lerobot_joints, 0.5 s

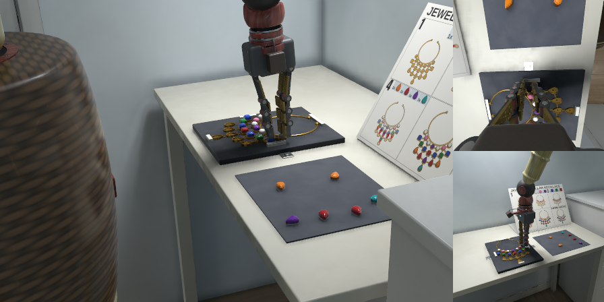R joints -26 48 33 72 -7 24 132, 611 273 826, 8 -1 -100, -98 16 -8, 18. Torso joints 374. Camera 57 -674 1246, 39 83 -39, 89 -44 -6
{"j1.pos": -26.3, "j2.pos": 47.6, "j3.pos": 33.1, "j4.pos": 71.6, "j5.pos": -6.8, "j6.pos": 23.9, "j7.pos": 131.7, "grip.pos": 13, "t1.pos": 373.7}

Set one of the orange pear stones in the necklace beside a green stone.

{"j1.pos": -24.1, "j2.pos": 41.6, "j3.pos": 35.3, "j4.pos": 77.8, "j5.pos": -5.1, "j6.pos": 21.7, "j7.pos": 128.5, "grip.pos": 14, "t1.pos": 373.4}
